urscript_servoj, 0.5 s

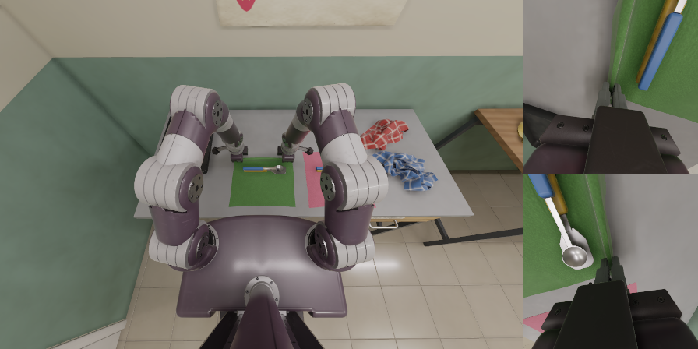R joints -12 34 29 96 -23 8 -55, 479 -115 839, 23 -1 -97, 97 -1 23, 8. L joints -12 33 32 93 -17 9 -61, 479 108 839, 22 0 -98, -98 0 -22, 8. Torso joints 706. Base. Head 0 62. Camera 8 0 1562, 47 0 -88, 0 -100 0
servoj([-0.2021, 0.6016, 0.5070, 1.6796, -0.4036, 0.1378, -0.9683]) # right
rq_move(233) # right
servoj([-0.2155, 0.5783, 0.5590, 1.6313, -0.2962, 0.1589, -1.0714]) # left
rq_move(233) # left
set_torso([0.706])
set_base([0.000, 0.000, 0.0000])
set_head([0.0009, 1.0835])

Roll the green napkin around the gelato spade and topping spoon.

servoj([-0.2439, -0.0323, 1.4232, 1.2929, -1.5172, 0.1096, 0.1715]) # right
rq_move(235) # right
servoj([-0.2636, -0.1126, 1.5607, 1.1684, -0.9962, 0.1322, -0.3469]) # left
set_torso([0.702])
set_base([0.000, 0.000, 0.0001])
